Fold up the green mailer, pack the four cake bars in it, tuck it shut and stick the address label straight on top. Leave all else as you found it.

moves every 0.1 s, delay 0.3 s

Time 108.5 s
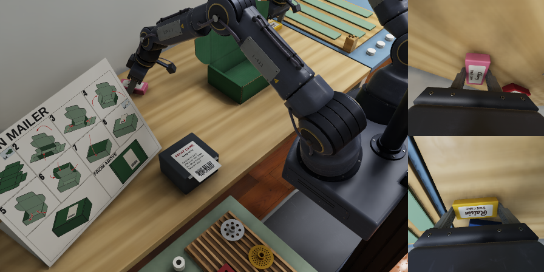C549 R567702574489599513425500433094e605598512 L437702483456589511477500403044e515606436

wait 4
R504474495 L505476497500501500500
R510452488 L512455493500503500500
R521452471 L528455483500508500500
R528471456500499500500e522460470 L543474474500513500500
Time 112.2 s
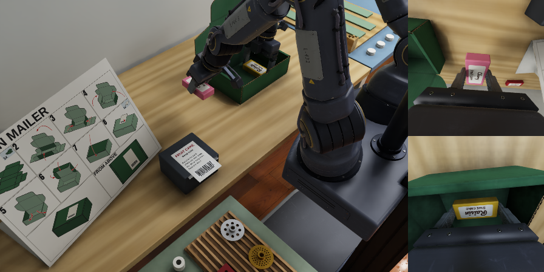C549 R545702504488598488568500427094e604585499 L494674451469589533427499432044e542563390

hold
hold
hold
L504499503
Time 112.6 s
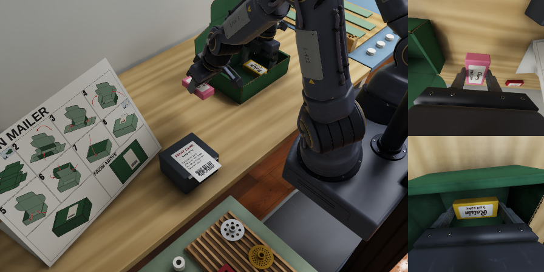C549 R545701504488598488568500427102e603585499 L494674451469589533427499432044e542563390

L517499519
R501495500 L532499537
R502473501e511486490 L541499546
R502448501 L543498547501500500500
R508437504501502501500 L542498546
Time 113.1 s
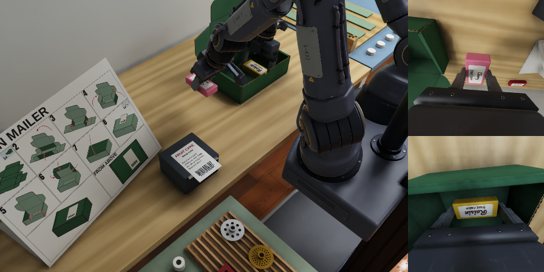C549 R545701504488599488568500427102e603585499 L498674456469589533427500432044e544563392

R516442509500507501500 L540500545
R529457519500517501500 L539506544
R541470528500525502500 L536513541
R550477533500530502500 L526526529
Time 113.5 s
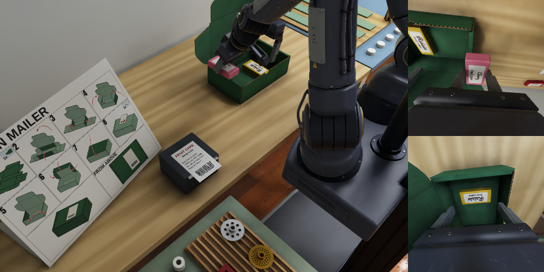C549 R547681505486598489566501425102e612577493 L515674477469589533427500431044e555564408

R552480535500531502500 L514538514
R551482536501531502500 L505545504
R545485536501530502500 L500543499
R527493539501530502500 L499533497
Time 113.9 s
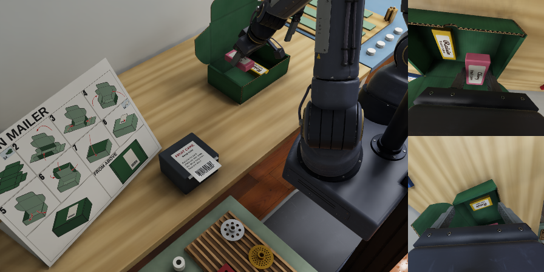C549 R565668518480598495535502406102e631568489 L528683492468589533427500431044e566569424

R507502545501531502500 L500522498
R486512550500531502500 L500510499
R473518552500531502500 L499503499
R467521552501530502500e447522524
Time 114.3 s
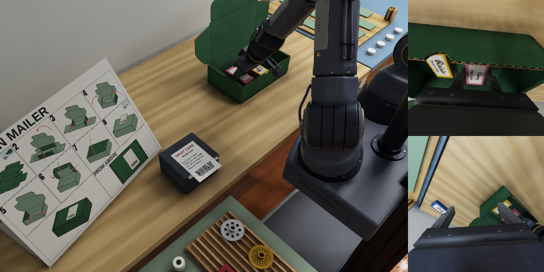C549 R580664534477597506490503401102e643565485 L529699492469589533427500432044e570579438

R466521552502530503500e445527522
R466521552502530503500 L500499498
R466522553502531503500
R467522551502530503500
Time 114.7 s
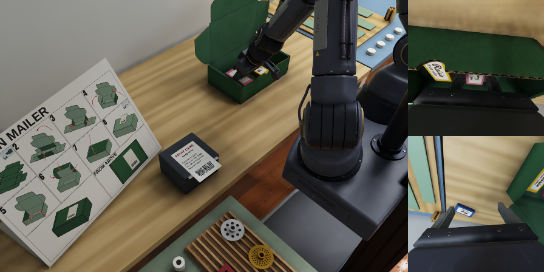C549 R569671557479596516448502415102e626572494 L529701492469589533427500432044e570581440

R469523548501529503500
R479524531501519502500
R490524513501508501500
R497514502
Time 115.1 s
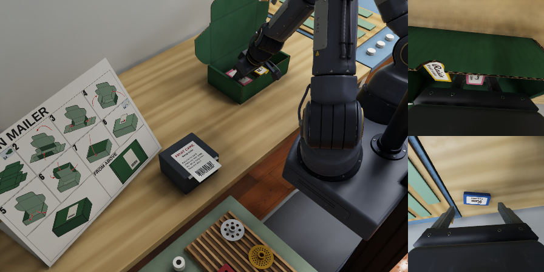C549 R555681579485595525416501446102e605588503 L529701492469589533427500432044e570581440

hold
hold
hold
hold
